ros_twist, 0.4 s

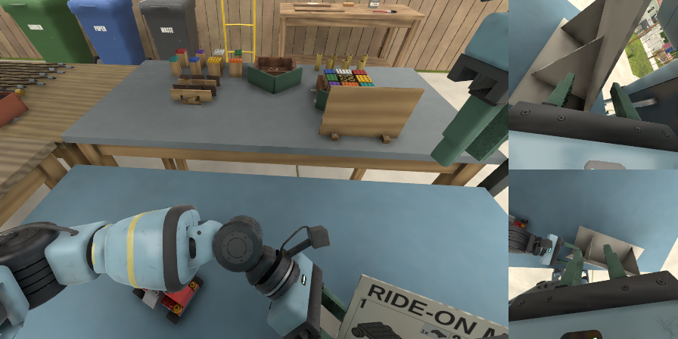R 353 -256 1141, 0 0 -100, 8 -100 0, 35. L 227 -150 905, -62 -68 -39, -77 41 49, 61. Base. Head -7 46. Camera 200 -10 1296, 69 -8 -72, -12 -99 0

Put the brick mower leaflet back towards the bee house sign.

right_twist: {linear: {x: 0.000, y: 0.000, z: 0.000}, angular: {x: 0.00, y: 0.00, z: 0.00}}
right_gripper: {position: 0.035}
left_twist: {linear: {x: 0.000, y: 0.000, z: -0.001}, angular: {x: 0.00, y: 0.00, z: 0.01}}
left_gripper: {position: 0.000}
cmd_vel: {linear: {x: 0.000, y: 0.000}, angular: {z: 0.000}}
head: {pan: 0.00, tilt: 0.00}
